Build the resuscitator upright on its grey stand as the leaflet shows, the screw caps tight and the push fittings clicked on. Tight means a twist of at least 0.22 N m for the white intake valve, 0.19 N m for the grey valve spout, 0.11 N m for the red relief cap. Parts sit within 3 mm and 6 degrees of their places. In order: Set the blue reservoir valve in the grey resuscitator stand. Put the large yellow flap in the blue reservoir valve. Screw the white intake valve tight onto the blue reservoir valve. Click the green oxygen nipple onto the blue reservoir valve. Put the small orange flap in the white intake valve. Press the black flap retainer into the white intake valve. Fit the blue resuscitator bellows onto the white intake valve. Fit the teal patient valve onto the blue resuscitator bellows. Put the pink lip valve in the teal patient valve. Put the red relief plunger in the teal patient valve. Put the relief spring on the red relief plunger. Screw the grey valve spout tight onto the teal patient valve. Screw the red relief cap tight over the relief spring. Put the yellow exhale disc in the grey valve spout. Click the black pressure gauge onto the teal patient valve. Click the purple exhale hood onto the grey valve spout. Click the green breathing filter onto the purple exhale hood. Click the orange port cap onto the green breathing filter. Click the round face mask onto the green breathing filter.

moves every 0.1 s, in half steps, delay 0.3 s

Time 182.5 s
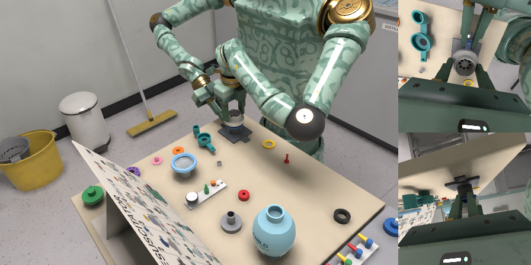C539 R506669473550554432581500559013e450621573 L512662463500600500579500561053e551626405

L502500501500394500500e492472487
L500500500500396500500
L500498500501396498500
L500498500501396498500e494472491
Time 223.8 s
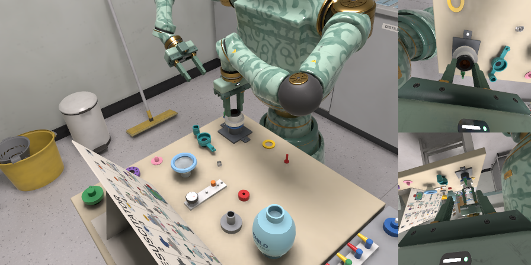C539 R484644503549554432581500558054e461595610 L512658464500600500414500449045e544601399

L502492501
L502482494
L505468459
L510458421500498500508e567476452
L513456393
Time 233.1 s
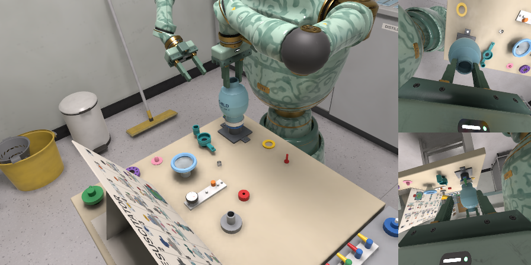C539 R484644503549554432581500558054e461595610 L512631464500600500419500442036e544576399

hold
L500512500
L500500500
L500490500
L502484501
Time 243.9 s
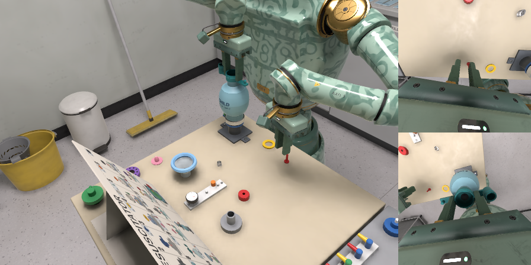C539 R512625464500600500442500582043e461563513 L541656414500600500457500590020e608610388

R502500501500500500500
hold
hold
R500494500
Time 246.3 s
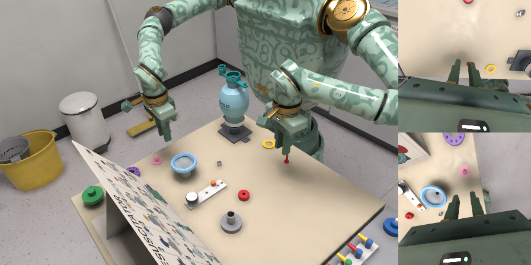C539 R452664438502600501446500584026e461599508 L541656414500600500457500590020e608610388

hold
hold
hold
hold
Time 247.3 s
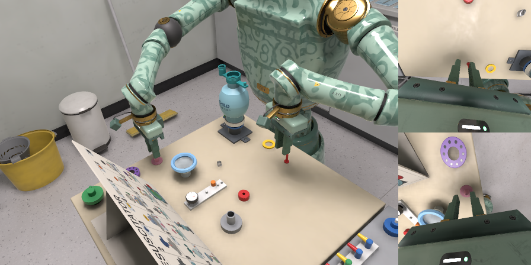C539 R447670436500600500446500584026e465603505 L541656414500600500457500590020e608610388

R503520510
R501530508
R500532503
R503524500
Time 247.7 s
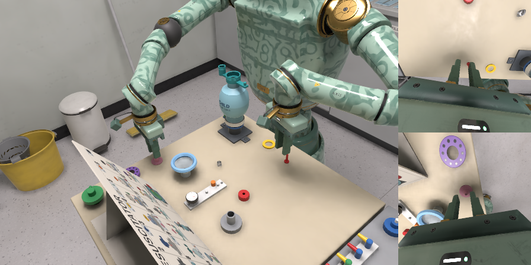C539 R448672437500600500446500584026e464604506 L541656414500600500457500590020e608610388

R501510498500500500497
hold
R499500502500500500497
R502498501499500502497
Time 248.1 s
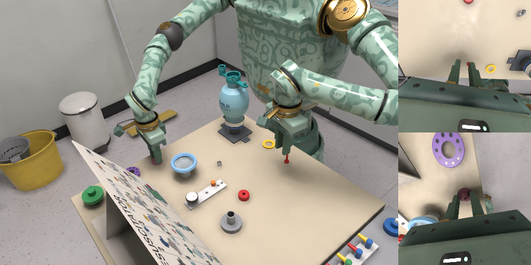C539 R448677437501600500446500584023e466606505 L541656414500600500457500590020e608610388

R502498501499500502497
R500498500500500500497
R500500500500500500497
R502500501500500500497
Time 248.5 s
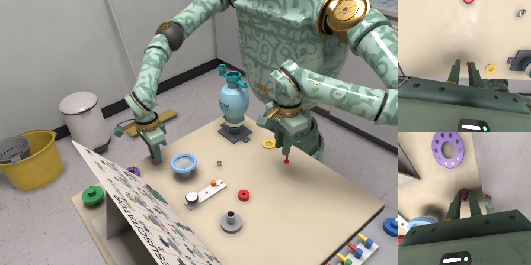C539 R448677437500600500446500584017e465606506 L541656414500600500457500590020e608610388

R500498503500500500497
R499498502500500500497
hold
R502500501500500500497
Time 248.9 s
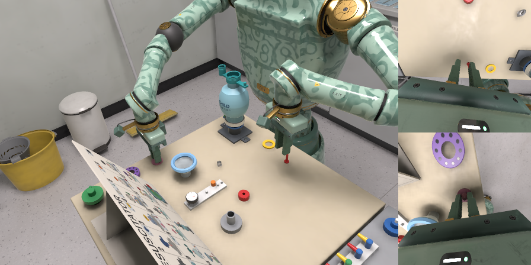C539 R448677437500600500446500584013e465607506 L541656414500600500457500590020e608610388

R502498501
R500492500
R504480501500500500497
R526454512
R552426523e455454539
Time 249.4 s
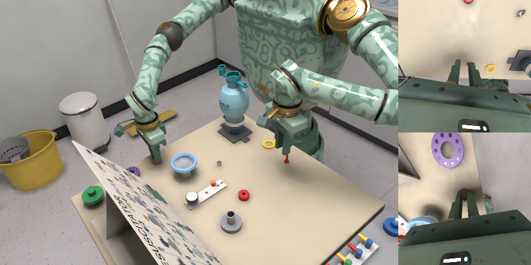C539 R448677437500600500446500584013e465606506 L541656414500600500457500590020e608610388

R570414533e455442541
R582412537e465438534
R588410539501502498500
R589412540
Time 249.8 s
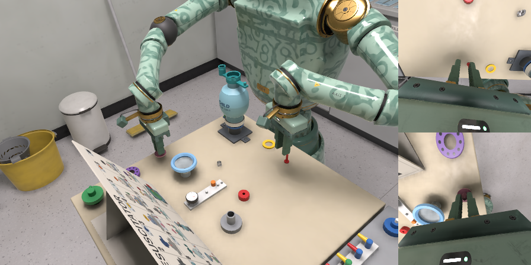C539 R457663441499600499446500584013e457598513 L541656414500600500457500590020e608610388

R589410540504502498500
R587408541
R585408537
R585408537
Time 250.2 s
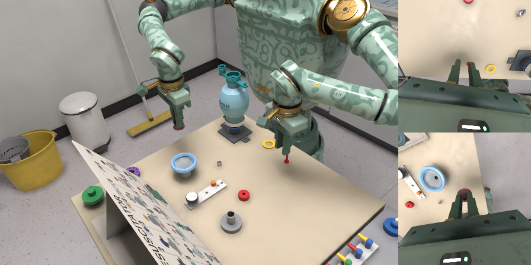C539 R473646448499600499447501585013e453584517 L541656414500600500457500590020e608610388

R586408538501502498500
R586412538
R589442540
R594472541503500500500
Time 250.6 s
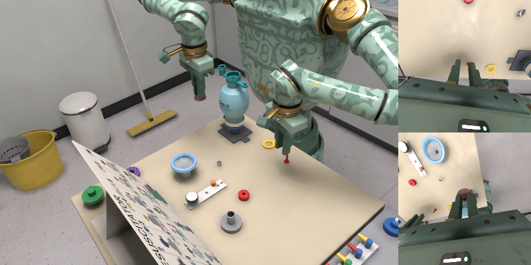C539 R493624456500600499448501586013e456567518 L541656414500600500457500590020e608610388

R579496535503502500500
R557506524
R529506514
R511502505
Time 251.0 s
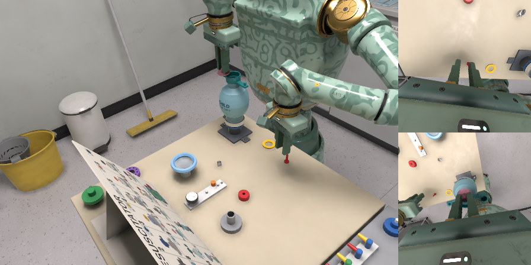C539 R509616463499600499449500586013e462557516 L541656414500600500457500590020e608610388

hold
hold
R490504493
R481510486
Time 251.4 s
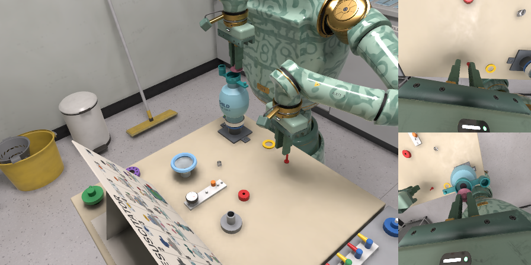C539 R515617465500600500449500586013e463556515 L541656414500600500457500590020e608610388

R484512488
R492510497
R500510500
R502510501
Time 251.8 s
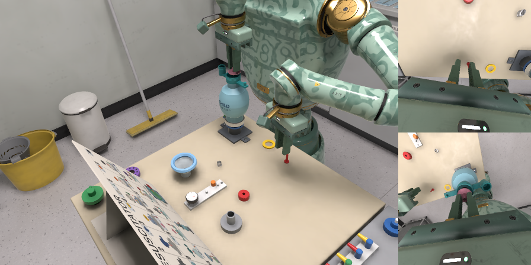C539 R512619463500600500449500586013e462558515 L541656414500600500457500590020e608610388

R502510501
R502510501
R502508501
R502506501
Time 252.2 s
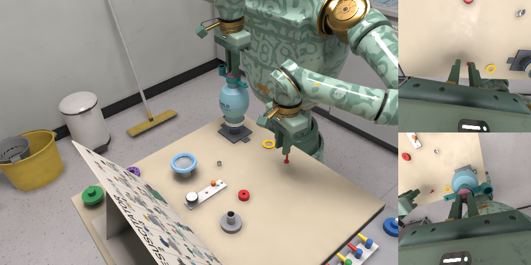C539 R512622463500600500449500586013e462560514 L541656414500600500457500590020e608610388

hold
hold
R500500500
hold
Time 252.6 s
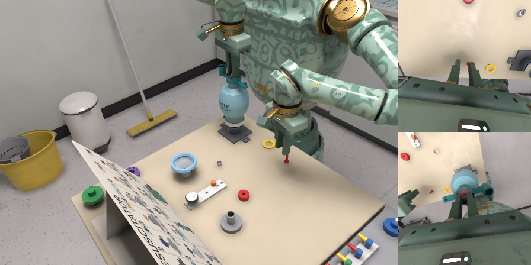C539 R512623463500600500449500586013e462561514 L541656414500600500457500590020e608610388

R500500500500500500509
hold
hold
hold
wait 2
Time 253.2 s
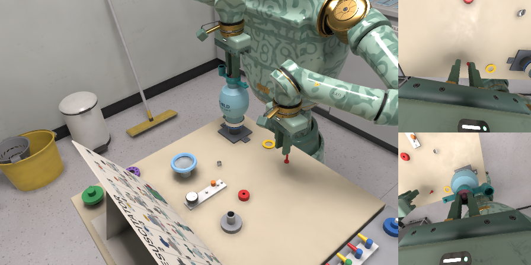C539 R512623463500600500449500586016e461561514 L541656414500600500457500590020e608610388

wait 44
R502498501 L499500502
R502492501 L487512501500498500500
R499482504501502496500 L477526501
R493468517507518483500 L474534501500496500500
R489460536515534466500 L479530502
R484464550519550450500 L488516503
R478476554519558440500 L496504502
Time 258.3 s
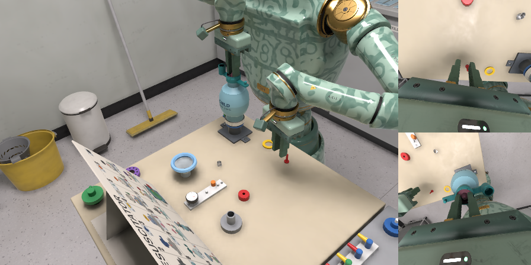C539 R511620464505600502454501589015e460560517 L537661414500600500455500589020e604614388

R477486552514562433500
R475492548505562432500e441580642
R474494546497562433500e459586658
R471500543489564433500e481598672
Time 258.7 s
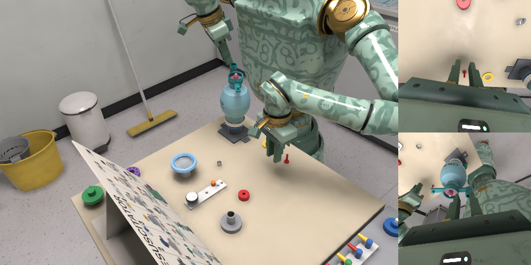C539 R507614475547588502493501600022e447569537 L536663414500600500455500589020e603616389

R468518541480562436500e511606676
R465536539475560440500e538602671
R469534529476546455500e546570635
R475526521480534470500
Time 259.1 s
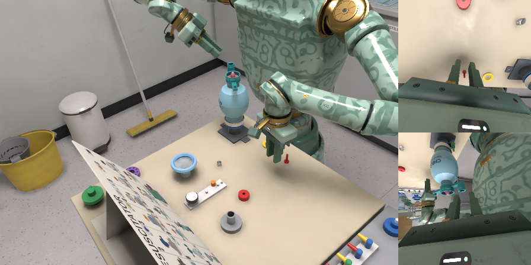C539 R502614483575560472535501594022e443589573 L536663414500600500455500589020e603616389

R482520514484526478500
R482518514484526478500
R481518516483526480500
R484514515485522484500
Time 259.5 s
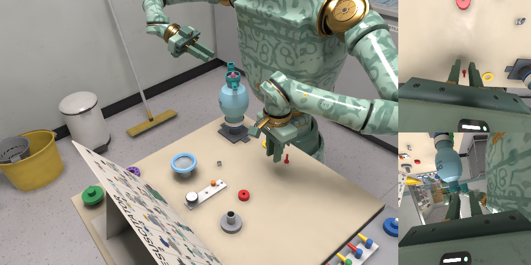C539 R496621489574530440563501578022e452600596 L536663414500600500455500589020e603616389

R486512512485518487500
R486514512487518488500
R486514512488516489500
R491508509492510494500
